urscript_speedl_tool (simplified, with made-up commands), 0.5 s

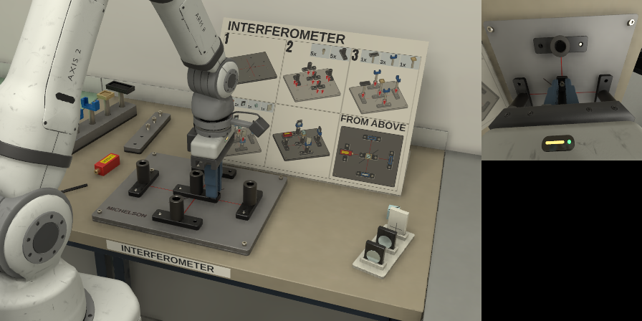R -42 633 993, 0 100 0, -28 0 -96, 13. Base. Camera 670, 1 50 87, 100 -1 0

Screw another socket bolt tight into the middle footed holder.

speedl(in_tool([-0.001, 0.001, 0.001, 0.01, 0.01, -0.28]), a=5)
rq_move(255)
set_base([0.000, 0.000, 0.000])
